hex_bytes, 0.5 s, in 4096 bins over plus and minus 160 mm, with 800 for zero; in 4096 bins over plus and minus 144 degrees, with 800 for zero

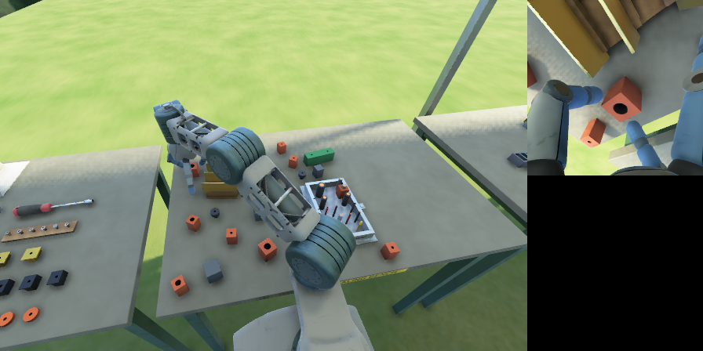R -269 600 652, -5 96 29, -98 0 -18, 51, tips 0 -35 157, 124 0 139, 0 35 158, -124 0 138. Base. Camera 652, 0 71 70, 100 0 0

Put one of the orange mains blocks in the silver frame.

8147FE83B800800800E1080089E7C97A580085580070B79C85980084B800800800
